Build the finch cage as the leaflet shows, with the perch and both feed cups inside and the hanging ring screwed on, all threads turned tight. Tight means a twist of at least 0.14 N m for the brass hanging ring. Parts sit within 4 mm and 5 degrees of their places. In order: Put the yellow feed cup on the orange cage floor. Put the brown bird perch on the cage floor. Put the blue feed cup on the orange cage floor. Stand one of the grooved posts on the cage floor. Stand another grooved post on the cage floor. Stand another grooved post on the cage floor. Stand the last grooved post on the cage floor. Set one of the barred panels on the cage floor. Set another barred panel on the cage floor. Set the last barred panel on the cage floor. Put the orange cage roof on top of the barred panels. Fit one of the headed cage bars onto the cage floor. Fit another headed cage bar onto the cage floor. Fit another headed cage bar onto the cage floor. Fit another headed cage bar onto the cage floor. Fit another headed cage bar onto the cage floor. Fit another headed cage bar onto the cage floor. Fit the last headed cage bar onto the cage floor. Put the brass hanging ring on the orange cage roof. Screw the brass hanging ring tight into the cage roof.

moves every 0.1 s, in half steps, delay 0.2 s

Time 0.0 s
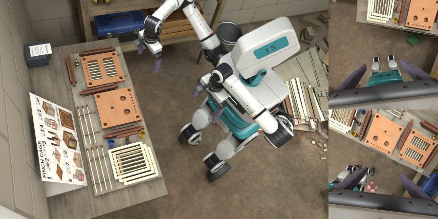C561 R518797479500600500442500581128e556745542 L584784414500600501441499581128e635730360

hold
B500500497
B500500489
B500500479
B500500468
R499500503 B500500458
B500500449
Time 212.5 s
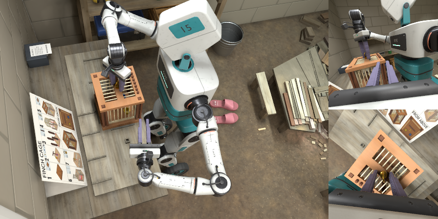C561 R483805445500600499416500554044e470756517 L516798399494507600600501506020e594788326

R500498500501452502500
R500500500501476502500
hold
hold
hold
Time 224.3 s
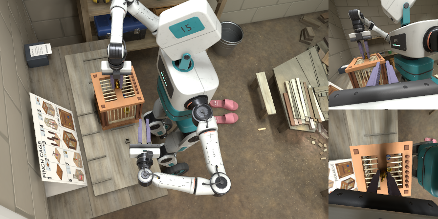C561 R482805445500600500600500499025e485734521 L516798399494507600600501506020e594788326

R500500500500608500500
R500500500500608500500
R500500500500608500500e541468490
R500498500500608500500e530478492
R500498500500608500500e512492497
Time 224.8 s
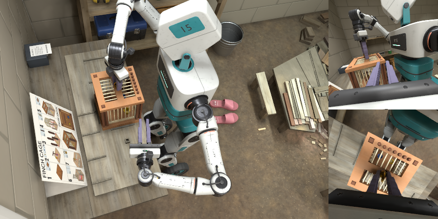C561 R482805445500600500550500414025e493725519 L516798399494507600600501506020e594788326

R498498501500608500500e500500500
R498498501500608500500e500498500
R500498500500608500500e500500500
R500498500500608500500e502500499
R500498500500602500500
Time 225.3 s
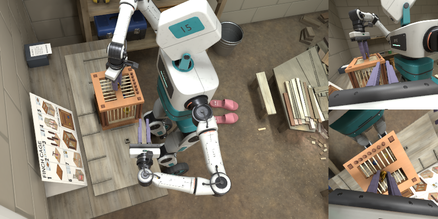C561 R482805445500600500452500412025e497722518 L516798399494507600600501506020e594788326

R500498500500578500500
R502500499500550500500
R500500500500524500500
hold
hold
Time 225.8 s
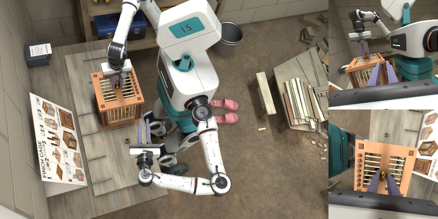C561 R482805445500600500403500474025e501720516 L516798399494507600600501506020e594788326

hold
hold
hold
R500500500500500500519
hold
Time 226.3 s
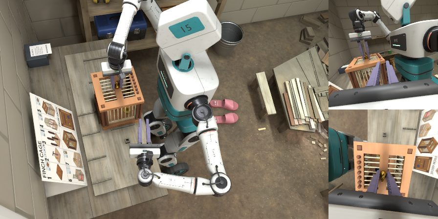C561 R482805445500600500403500477025e502719516 L516798399494507600600501506020e594788326

hold
hold
R500500500500498500500
R500500500500486500500
R500500500500468500500
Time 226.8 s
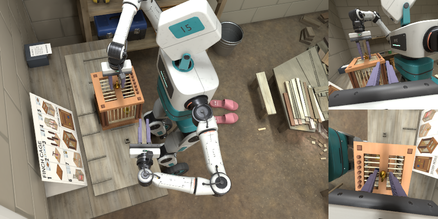C561 R482805445500600500403500477044e502719516 L516798399494507600600501506020e594788326

R500500500500438500500
R500500500500410500500
R500500500500396500500
R500500500500394500500
R500500500500394500500
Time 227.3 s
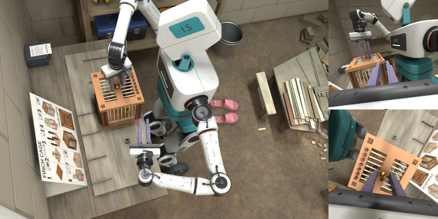C561 R482805445500600500423500436044e496723518 L516798399494507600600501506020e594788326

R500500500500394500500
R500502500500394500500e472528504
R500502500500394500500
R502500499500394500500
R500500500500394500500
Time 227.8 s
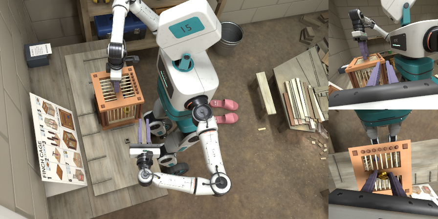C561 R482805445500600500514500401044e486732521 L516798399494507600600501506020e594788326

R500500500500394500500
R500500500500394500500e481526499
R500500500500394500500
R501500502500394500500
R500500500500394500500
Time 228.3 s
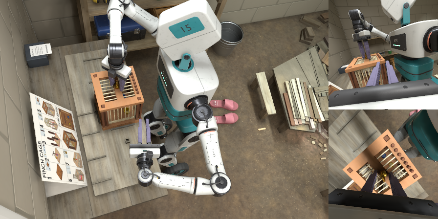C561 R482805445500600500591500459044e479741520 L516798399494507600600501506020e594788326

R500500500500394500500e484524496
R500500500500394500500
R500502500500394500500
R500502500500394500500
R500500500500394500500e489524493
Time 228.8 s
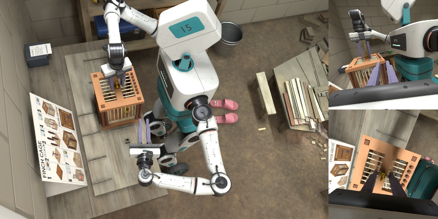C561 R482805446500600500583500556044e474748519 L516798399494507600600501506020e594788326

R500500500500394500500
R502500499500394500500e496510493
R500500500500394500500e501498497
R500500500500394500500e502496499
R500500500500394500500e502496499
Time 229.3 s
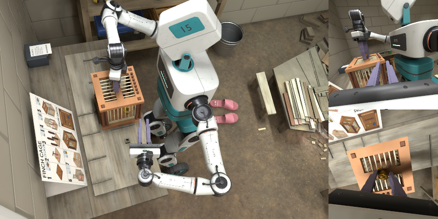C561 R482805445500600500496500600044e471755518 L516798399494507600600501506020e594788326

R500500500500394500500
R500500500500394500500
R500500500500398500500e491522492
R500500500500420500500
R500500500501448502500
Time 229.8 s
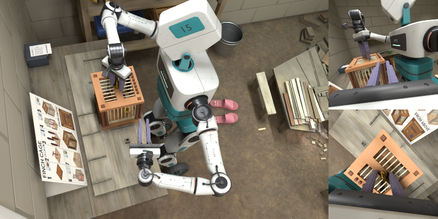C561 R482805446500600500413500550044e470757517 L516798399494507600600501506020e594788326

R500502500500476500500
R500500500500494500500
hold
hold
R500500500500500500460
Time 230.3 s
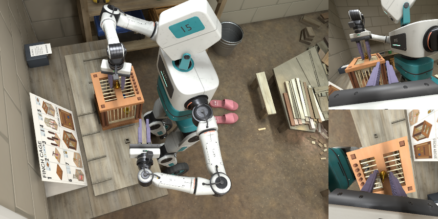C561 R482805445500600500400500508044e469760516 L516798399494507600600501506020e594788326

R500500500500500500460
R500500500500500500460
hold
R500500500500500500472
hold
R500500500500502500500
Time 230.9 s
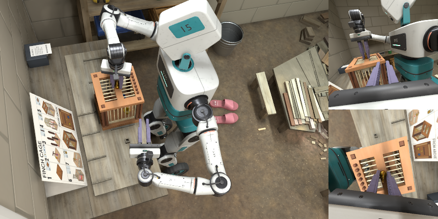C561 R482805446500600500400500509025e469760516 L516798399494507600600501506020e594788326

R500500500500514500500
R500502500500532500500
R500502500500562500500e508480509
R500502500500590500500e519454517
R500502500500604500500
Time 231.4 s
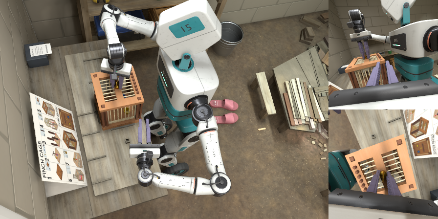C561 R482805446500600500402500520025e469759516 L516798399494507600600501506020e594788326

R500502500500608500500e518466511
R500500500500608500500
R500500500500608500500
R500500500500608500500e517470506
R500500500500608500500
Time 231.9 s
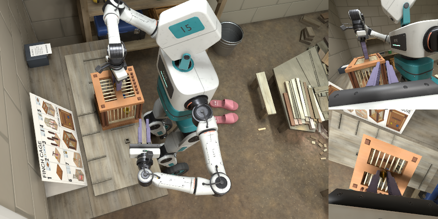C561 R482805445500600500460500592025e474749519 L516798399494507600600501506020e594788326

R500500500500608500500
R500500500500608500500
R500500500500608500500
R500500500500608500500
R500500500500608500500
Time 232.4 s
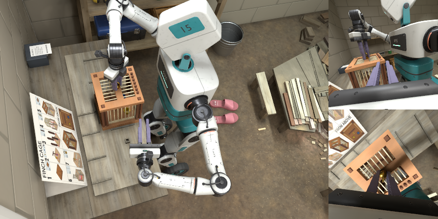C561 R482805446500600500558500581025e478742521 L516798399494507600600501506020e594788326

R500500500500608500500e525468499
R500500500500608500500
R500500500500608500500
R500500500500608500500e530468496
R500500500500606500500
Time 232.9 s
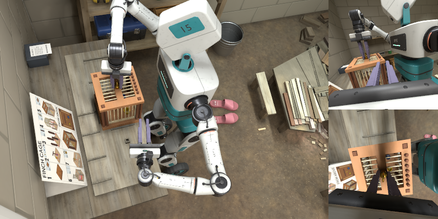C561 R482805445500600500600500492025e484734521 L516798399494507600600501506020e594788326

R500500500500606500500e535466493
R500500500499608498500
R500500500500608500500
R500500500500608500500
R500500500500608500500e518488494
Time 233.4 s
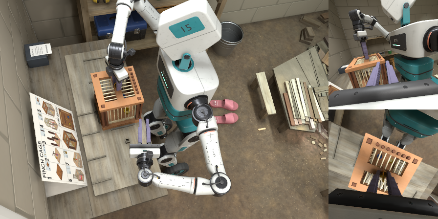C561 R482805445500600500545500411025e493725519 L516798399494507600600501506020e594788326

R500498500500608500500e502500499
R498498501500608500500e495504503
R500498500500608500500e498500501
R500498500500608500500e510494497
R500498500500604500500
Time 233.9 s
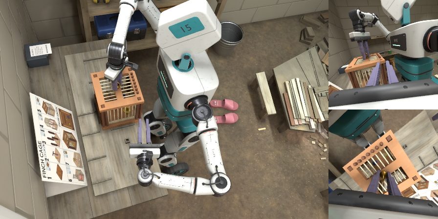C561 R482805446500600500446500416025e497722518 L516798399494507600600501506020e594788326

R500500500500580500500
R500500500500550500500
R498500501500526500500
hold
R500500500
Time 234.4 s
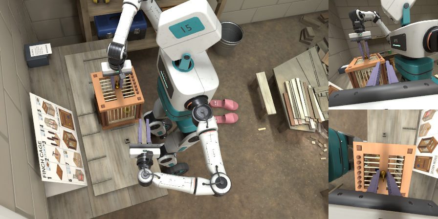C561 R482805445500600500402500481025e502719516 L516798399494507600600501506020e594788326

hold
R500500500500500500519
hold
hold
hold
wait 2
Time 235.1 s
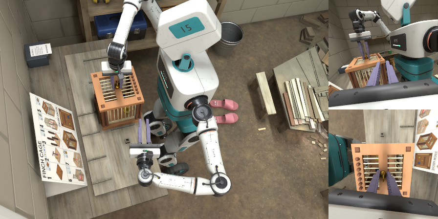C561 R482805445500600500401500485035e503719516 L516798399494507600600501506020e594788326

R500500500500498500500
R500500500500486500500
R500500500500468500500
R500500500500438500500
R500500500500410500500
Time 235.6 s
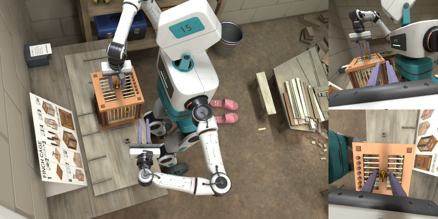C561 R482805445500600500403500477044e502719516 L516798399494507600600501506020e594788326

R500500500500398500500
R500500500500396500500
R500500500500396500500
R500502500500396500500e467528507
R500502500500394500500
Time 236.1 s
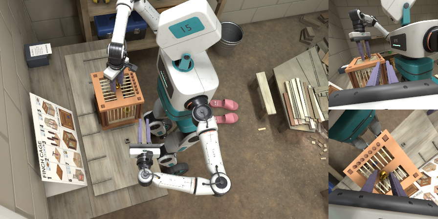C561 R482805445500600500456500410044e492726519 L516798399494507600600501506020e594788326

R500500500500394500500
R500500500500396500500
R500500500500396500500e478528501
R500500500500396500500
R502500499500396500500
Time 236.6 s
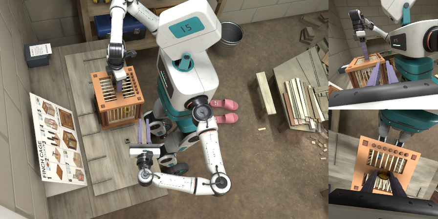C561 R482805446500600500552500414044e483735521 L516798399494507600600501506020e594788326

R500500500500394500500
R500502500500394500500e480526498
R500502500500396500500
R500500500500396500500
R500500500500394500500
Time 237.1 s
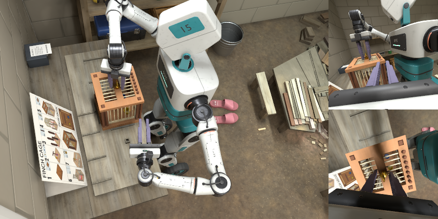C561 R482805446500600500600500498044e477743520 L516798399494507600600501506020e594788326

R500500500500394500500e487524494
R500500500500396500500
R500500500500396500500
R502502499502396499500
R500502500500394500500e491522492
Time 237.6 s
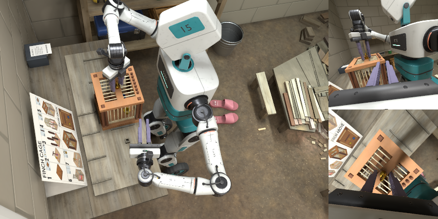C561 R482805446500600500556500583044e473751519 L516798399494507600600501506020e594788326

R500500500500394500500e500500500
R500498500500396500500
R500500500500396500500e499502498
R500502500500394500500e501496502
R500500500500394500500
